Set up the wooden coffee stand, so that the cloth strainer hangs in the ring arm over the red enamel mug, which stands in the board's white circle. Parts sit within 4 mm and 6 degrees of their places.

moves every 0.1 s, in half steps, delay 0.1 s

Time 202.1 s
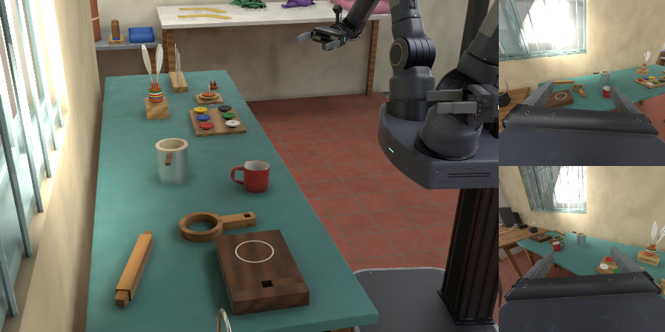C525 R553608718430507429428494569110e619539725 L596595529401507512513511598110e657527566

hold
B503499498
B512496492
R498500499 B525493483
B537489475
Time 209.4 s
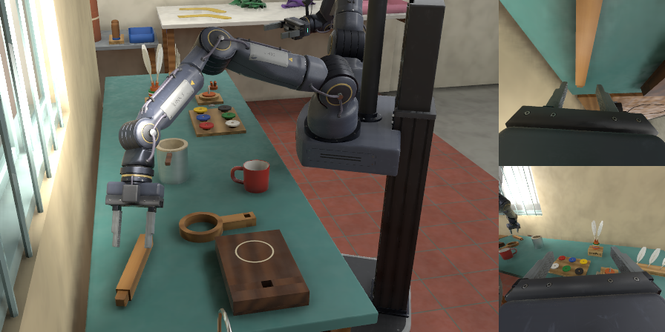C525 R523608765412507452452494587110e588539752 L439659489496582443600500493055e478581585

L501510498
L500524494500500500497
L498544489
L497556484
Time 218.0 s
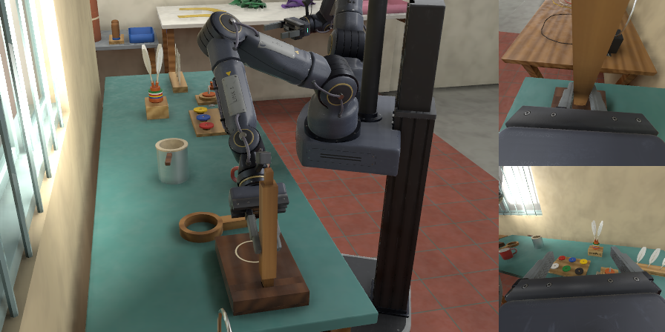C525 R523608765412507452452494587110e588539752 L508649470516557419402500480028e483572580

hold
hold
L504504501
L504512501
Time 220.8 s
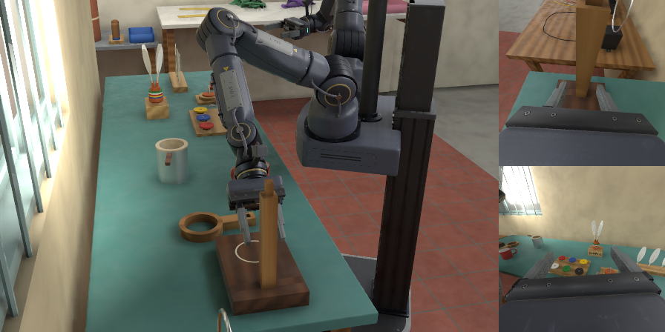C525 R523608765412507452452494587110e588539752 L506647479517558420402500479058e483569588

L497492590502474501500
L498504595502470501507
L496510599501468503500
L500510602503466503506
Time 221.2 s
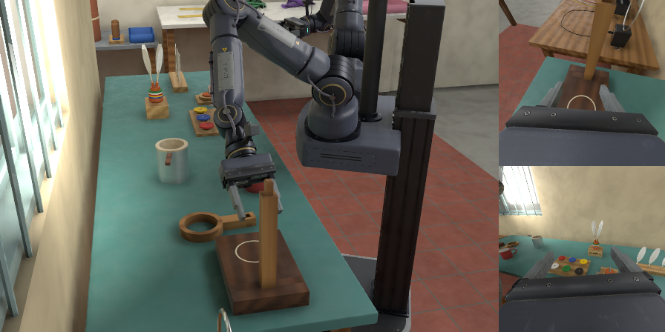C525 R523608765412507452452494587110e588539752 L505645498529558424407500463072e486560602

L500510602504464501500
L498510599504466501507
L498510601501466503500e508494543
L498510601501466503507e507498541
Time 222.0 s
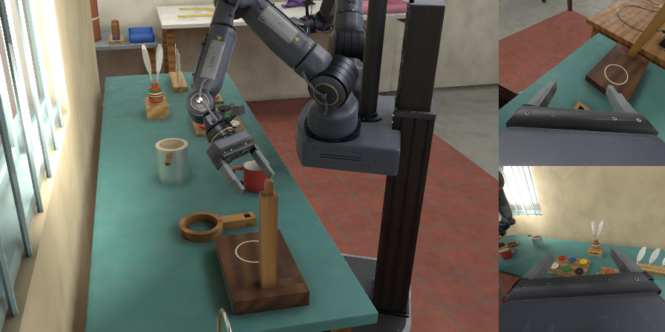C525 R523608765412507452452494587110e588539752 L504648538557562446433498426097e491554620

L493510602503466503500e506502524
L493510602503466503500e506500524
L495512602503466503500e505502521
L495512602503466503503e505502521
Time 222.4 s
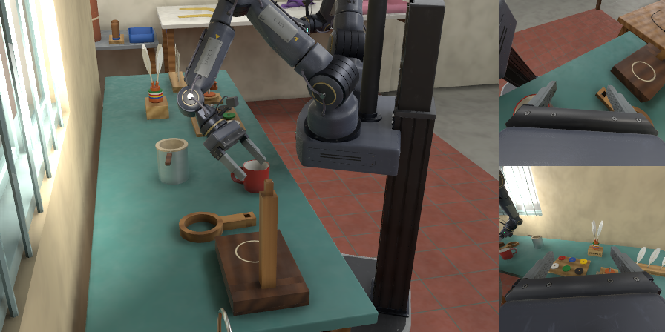C525 R523608765412507452452494587110e588539752 L503650563568564465455498411098e493554625

L494510600503466503500
L492508586504470501500
L496506564502478501500
L497504539502486501500
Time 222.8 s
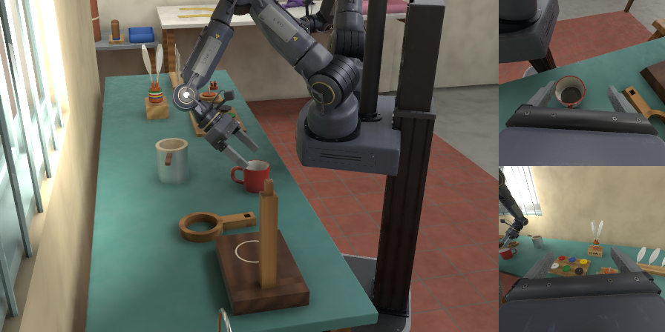C525 R523608765412507452452494587110e588539752 L502652584574565482477499403101e495554629

L500502517
hold
hold
hold
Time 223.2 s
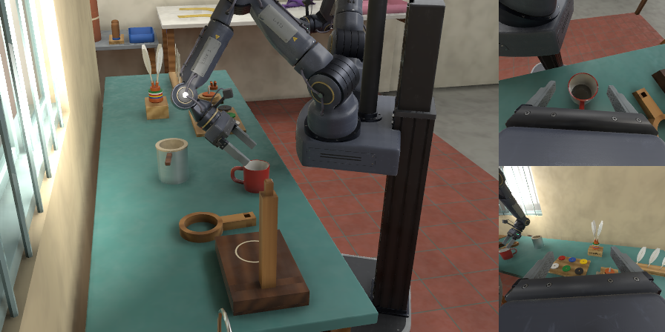C525 R523608765412507452452494587110e588539752 L501653590574566487483500401101e495554630

hold
hold
L499502496
hold
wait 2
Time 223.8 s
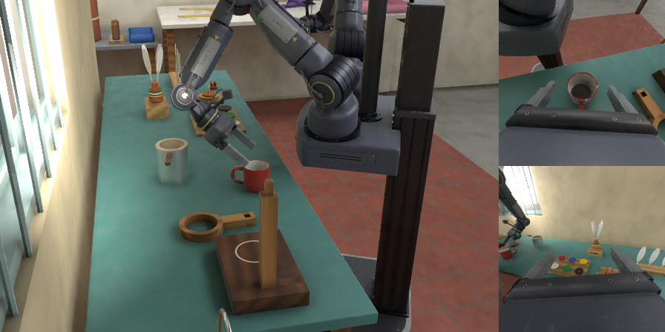C525 R523608765412507452452494587110e588539752 L501653589574566487483500401101e494554630

L508508496
L515520495500500500497
L524536494
L528546493e479530505
L528546493
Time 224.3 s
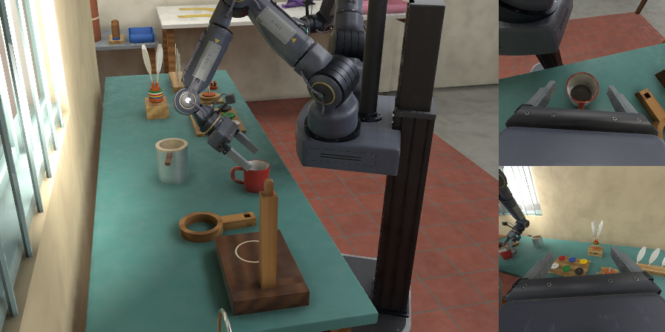C525 R523608765412507452452494587110e588539752 L503656589574566487483500401101e493557630

L524540494499500502485
L515526495
L508514496
L505506498
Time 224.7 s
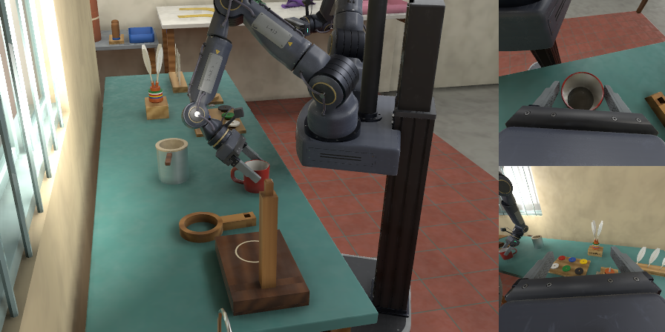C525 R523608765412507452452494587110e588539752 L508666587574566487483499401085e489562630

L503502499
hold
L501500498500500500460
L501500498500500500460
L501500498500500500460
hold
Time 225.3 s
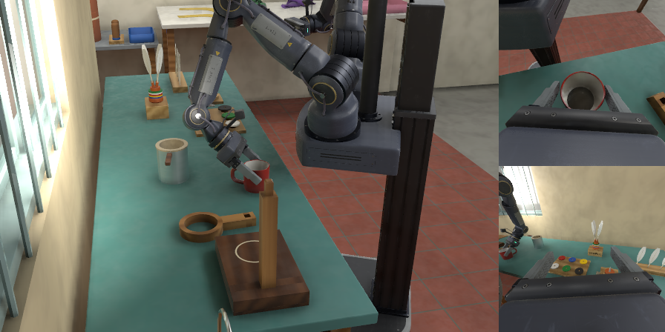C525 R523608765412507452452494587110e588539752 L508667587574566487483499401085e489562630

hold
L503498499502500501460
L503496499502500501490
L501484498500500500490
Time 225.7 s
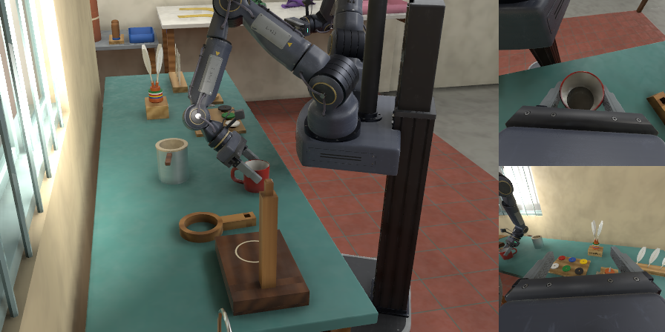C525 R523608765412507452452494587110e588539752 L508667587574566487483499401070e489562630

L501468498500500500490
L503446499
L503430499e541452504
L503436499
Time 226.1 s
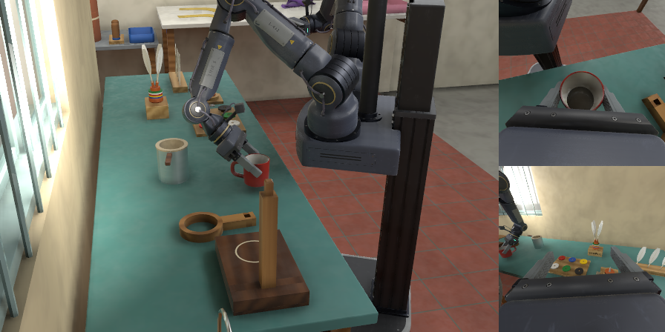C525 R523608765412507452452494587110e588539752 L509660587574566487483500401070e492557630

L503456499
L501478498
hold
hold
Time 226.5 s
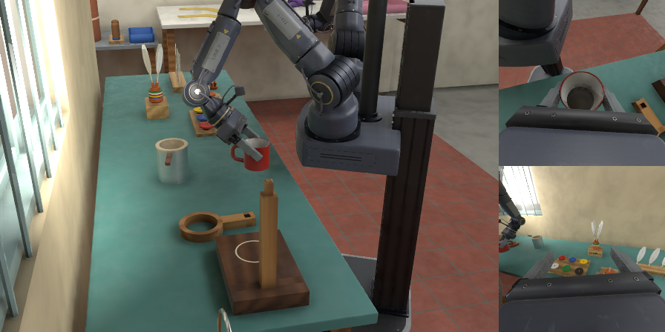C525 R523608765412507452452494587110e588539752 L509650588574566487483500401070e499550630

hold
L500498487500506500500
L501498473500512500500
L500500451500520500500
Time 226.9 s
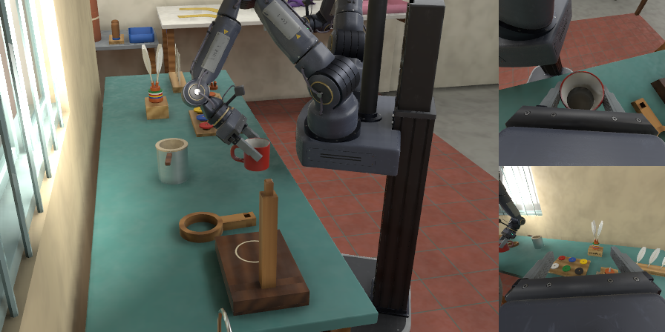C525 R523608765412507452452494587110e588539752 L509650587574566486481500402070e498550630

L500500434500528500500
L497500425500532500500
L497500425500532500500e493504495
L498500423497534501500
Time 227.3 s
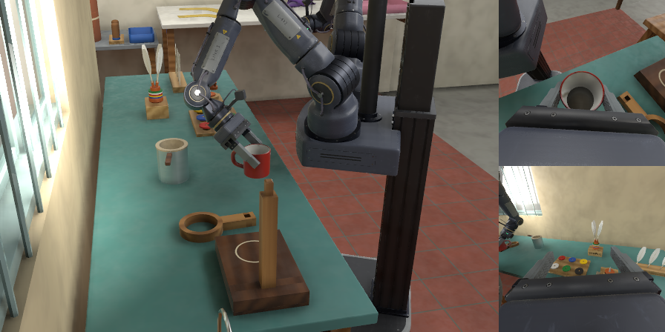C525 R523608765412507452452494587110e588539752 L508650574570566473464500407070e497550627

L496498422497534501500
L496498422500534500500
L496500422500534500500
L496500422500534500500
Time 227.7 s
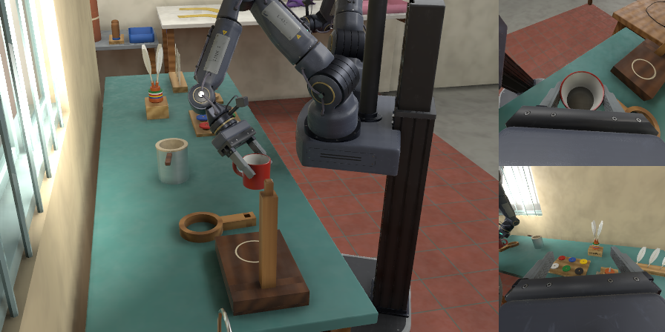C525 R523608765412507452452494587110e588539752 L507650558562565456442500418070e496551625

L495500424499534502500
L495500424499534502500e491508490
L495500424500534500500
L495498426498534499500
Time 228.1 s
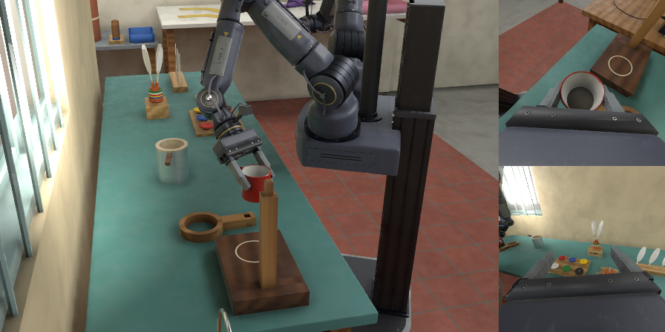C525 R523608765412507452452494587110e588539752 L506651541548566442424499436070e494551621

L495498426499534502500
L495500426499534502500
L495500424500534500500
L494498428498534499500
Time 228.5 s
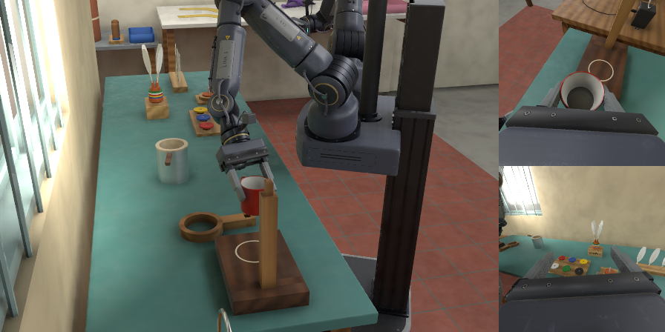C525 R523608765412507452452494587110e588539752 L505651526533566432410499456070e491554617

L494498434499530502500
L495500449499524502500
L498498465499516502500
L500498483500508500500
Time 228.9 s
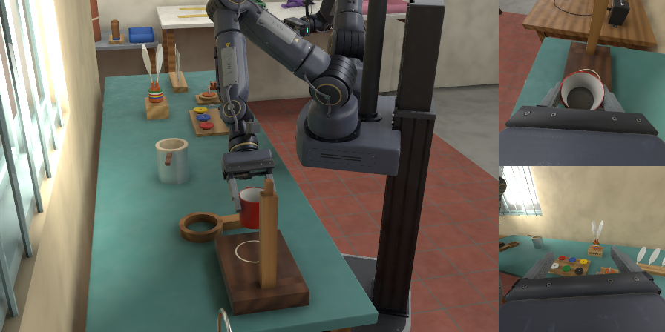C525 R523608765412507452452494587110e588539752 L503651512517565426403499477070e487559612

hold
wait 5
L502500501
hold
hold
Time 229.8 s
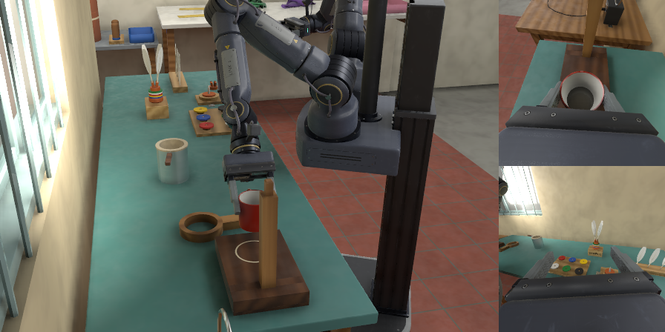C525 R523608765412507452452494587110e588539752 L503651510515565426402499480070e486560611

hold
L501500490
L502504477
L500508458
L501512443
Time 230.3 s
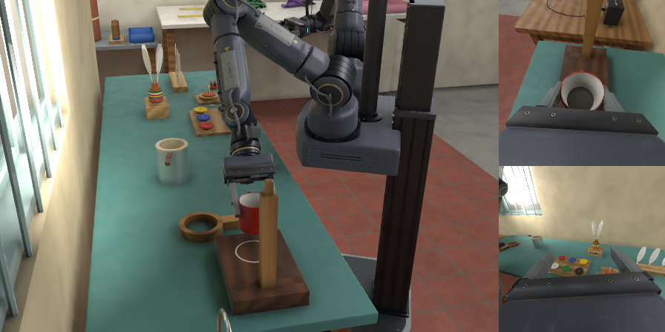C525 R523608765412507452452494587110e588539752 L503651507515565426402499480070e485561609

L501516443
L501518456
L501518475
L501520490
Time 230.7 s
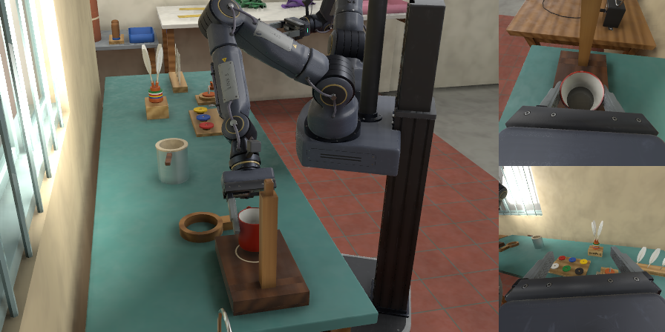C525 R523608765412507452452494587110e588539752 L503655497515565426402499480070e483565599

L503516497
L502508501
L502502501
hold
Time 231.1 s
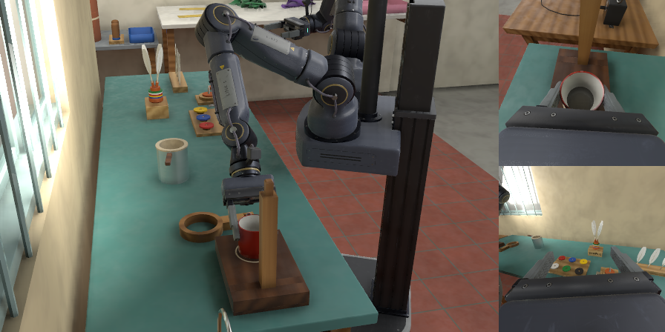C525 R523608765412507452452494587110e588539752 L503658496515565426402499480070e481569598

hold
L503500499500500500518
hold
hold
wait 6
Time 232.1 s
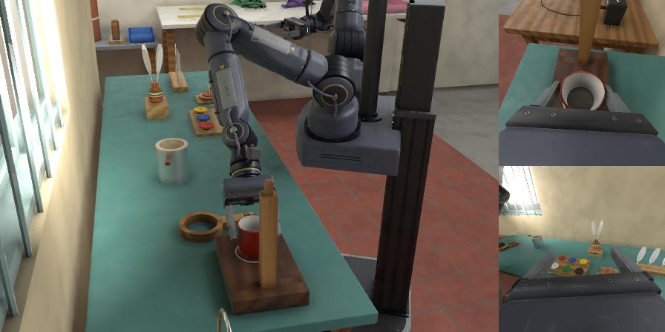C525 R523608765412507452452494587110e588539752 L503658496515565426402499480088e481570598

hold
L501494504
L499484510
L497464520500500500507
L496444530
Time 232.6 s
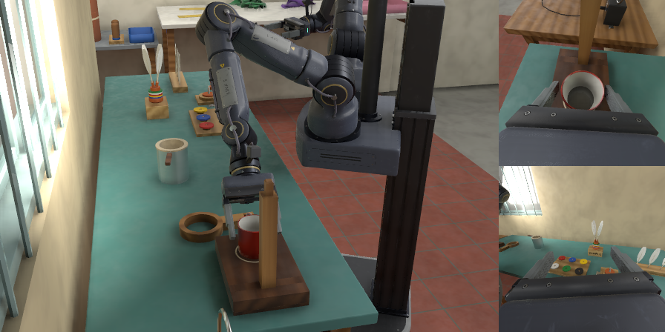C525 R523608765412507452452494587110e588539752 L503657497515565426402499480088e481568599

L495434538500498500510
L494434540500496500500
L493444536500488500500
L494458530499478502496
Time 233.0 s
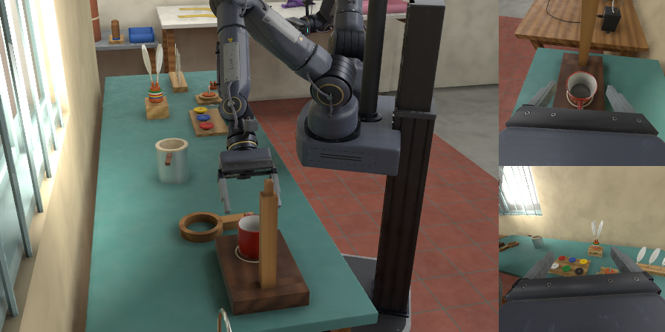C525 R523608765412507452452494587110e588539752 L501644505515565426402499479098e492552605

L493474525499472502490
L494486523502468501500
L493492525502466501483e501500498
L495496526502466501500e491508501
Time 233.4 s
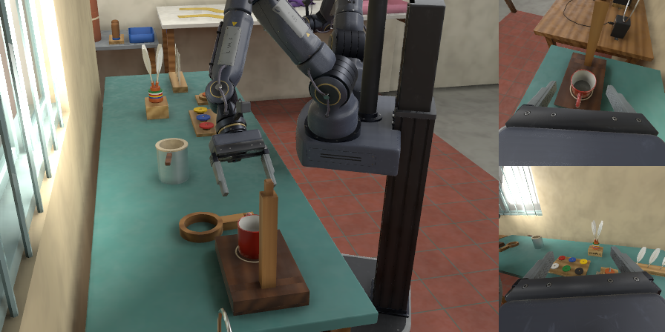C525 R523608765412507452452494587110e588539752 L500638510526565429407498464098e499544605

L492502527500466500494e485512499
L492506527499466502500e483516494
L492510529501464503494e479522494
L494512530502464501500
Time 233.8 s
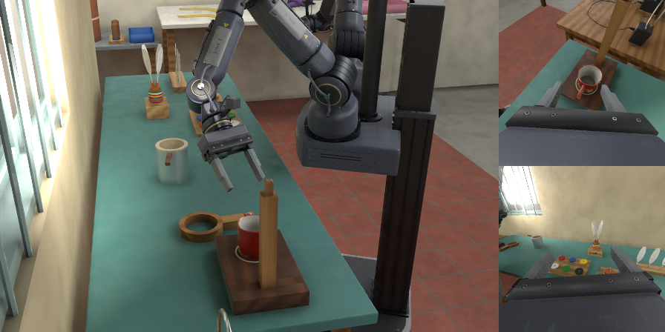C525 R523608765412507452452494587110e588539752 L498637516543566438419498442075e497547605

L492516527502464501495
L492518527502462501500
L493520525501464503496
L493522525501464503500
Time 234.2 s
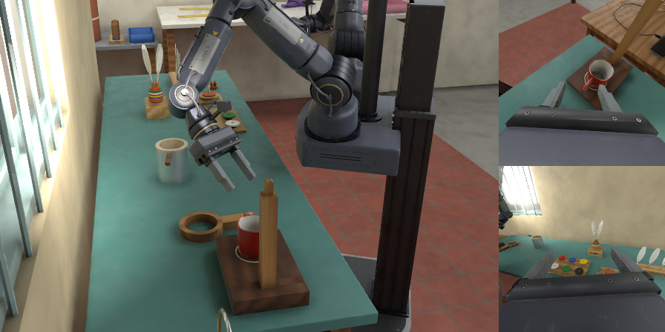C525 R523608765412507452452494587110e588539752 L495641523559567454440498420064e491553603

L493524525502464501500
L494522523502464501500
L494524523501462503500
L494524521501464503500
